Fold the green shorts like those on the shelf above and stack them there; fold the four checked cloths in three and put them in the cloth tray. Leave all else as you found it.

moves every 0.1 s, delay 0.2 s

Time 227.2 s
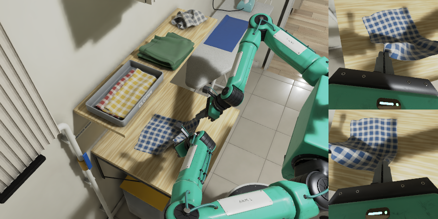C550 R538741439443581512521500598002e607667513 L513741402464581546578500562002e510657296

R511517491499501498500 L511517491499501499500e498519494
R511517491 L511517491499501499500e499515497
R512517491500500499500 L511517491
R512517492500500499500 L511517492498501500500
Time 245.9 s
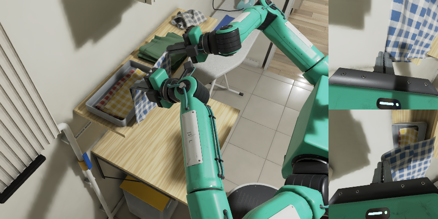C550 R498641444416542533537591479003e600641498 L473641402429542557537591479003e526635279

R476502516497500497500 L476502515498500496500
R475507516496500495500 L476507515497500494500
R476512515496500494500 L476512515496500494500
R478515514497500494500 L478515514496500494500e491498524
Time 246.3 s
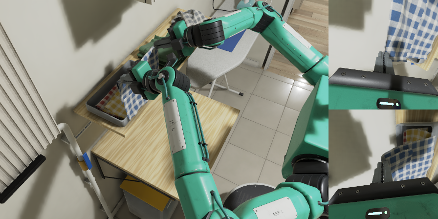C550 R488642450418548532542588476003e597643496 L463642407432548556542588476003e522633288

R480517513497500494500 L480518513497500494500e492499523
R481518513497500494500 L481517513497500494500
R480517513497500495500 L480517513497500495500
R479517514497500496500 L479516514497500495500
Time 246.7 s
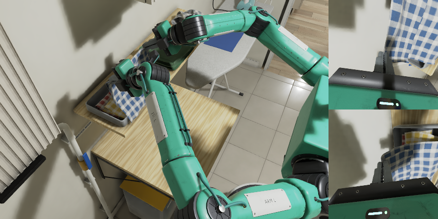C550 R478650456423557529550582472003e592647493 L453649413437557553550582472003e519633297

R478516514497500496500 L478516514497500495500
R478514515497500496500 L478515514497500496500
R478514514497500495500 L479514514498500496500
R478514514497500496500 L479514514498500496500e491507532
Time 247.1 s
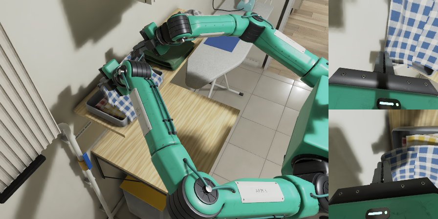C550 R466658463428564526556576468003e588650488 L442657420442564550556576468003e515636308

R479514514497500495500 L478514514497500495500e492508535
R479514514497500495500 L478514514497500495500e492510537
R481512513498500496500 L481512512497500495500
R485509510498500496500 L485509510498500496500
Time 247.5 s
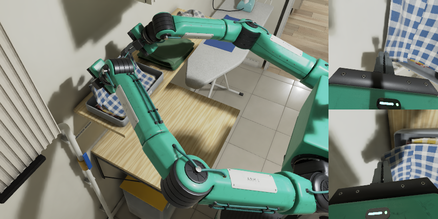C550 R458663468432570523561571465003e581653480 L433663425446570548561571465003e512639320

R490505507498500497500 L490506507498500497500
R494503505 L494504505499500498500
R499501503500500500500
R502500502
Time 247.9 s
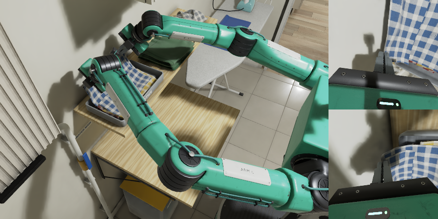C550 R451667471436574521565567463003e576653470 L427667429450574546565567463003e510642330

L502498500
hold
hold
hold
hold
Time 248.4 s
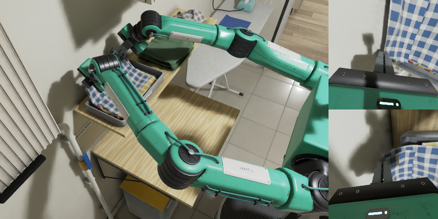C550 R451667471436574521564567463003e576654470 L427667429450574546564567463003e510642330

R504499500 L502498501
hold
hold
hold
hold
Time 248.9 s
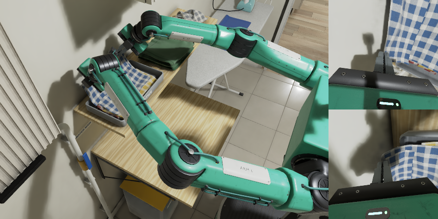C550 R451667471436574521564567463003e576654470 L426667429450574546564567463003e510642330

hold
R505498500 L504498499499500500500
R507497499500500499500 L506497498
R509496497499500499500 L508496497
R510495495 L510496496
R512496495 L513496494499500499500
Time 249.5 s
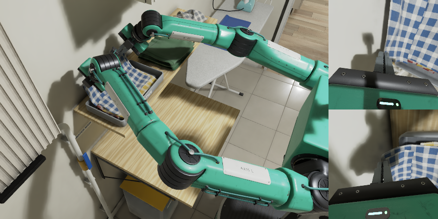C550 R453666470436574521565566462003e577653471 L428666428450574545565567462003e510642329

R514497493499500499500 L515497494
R515499494499500498500 L515499493499500499500e502496492
R515501493499500498500 L515501493499500498500
R515503493499500498500 L515502493499500498500
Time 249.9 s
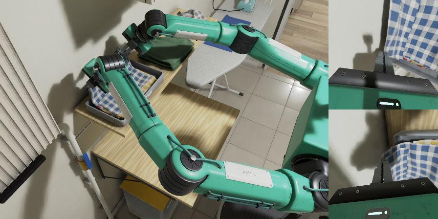C550 R458666468438576520566565462003e579653476 L433666425451575544566565462003e511640324

R515504493498500498500 L515504493498500498500
R514506494498500498500 L514505493498500498500
R514507494499500498500 L514505494499500498500
R513508494 L513506494
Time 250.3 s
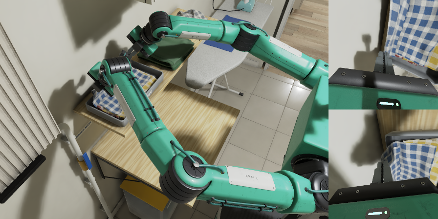C550 R463668465440578519568562461003e582654481 L439668422453578543568562461003e512639319

R513508494499500498500 L513508494499500498500
R512508494 L513509494
R512508495499500498500 L512508494499500498500
R513509495499500498500 L512508494498500498500e501500496
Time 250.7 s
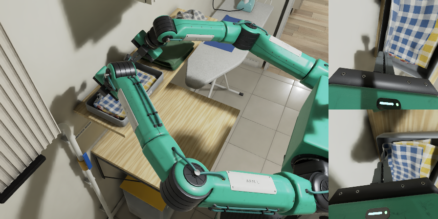C550 R467671462441579518569560460003e584655485 L443671419455579542569561460003e512640314

R513509494498500497500 L513508494498500497500e501499497
R513509494498500497500 L513508494498500497500
R512508494498500497500 L513508494498500497500
R512508494498500497500 L513508494498500497500
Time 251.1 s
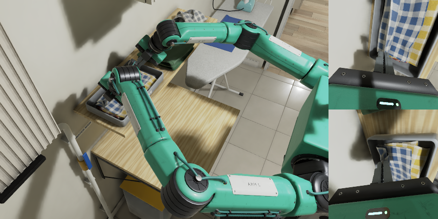C550 R473676459445582516571557459003e585657488 L448676416458582540571557459003e512639311

R513508494498500497500 L513508494499500497500
R513509494498500497500 L513508494499500497500
R513509494498500497500 L513508494498500497500
R511507495 L512507495
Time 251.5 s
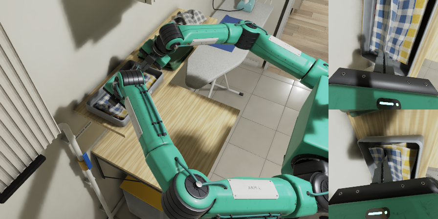C550 R477679457448584514573553457003e586659490 L452679414461584538574553458003e512640308

R509505497499500498500 L510505496499500498500
R508504497 L508503497
R506502498499500499500 L506502498499500499500
R504501499
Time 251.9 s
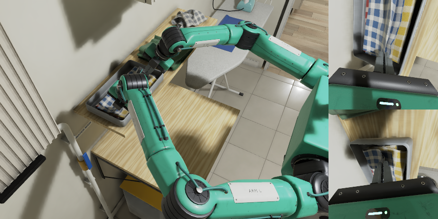C550 R480683455450586513575550457003e587660491 L456682412464586537575550457003e513641306

hold
hold
hold
R503499500 L503500500
R504500499 L503500499
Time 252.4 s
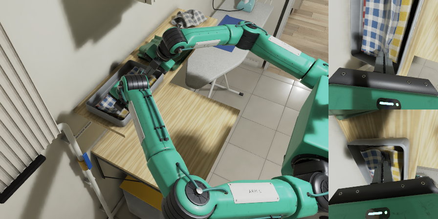C550 R480683455451586512575549456003e587661492 L456683412464586536575550457003e513641306

R505501499501500501500 L504501499501500501500
R505501499 L505501499
R505501499 L505502498e501499499
R505502498500500501500 L505502498500500501500
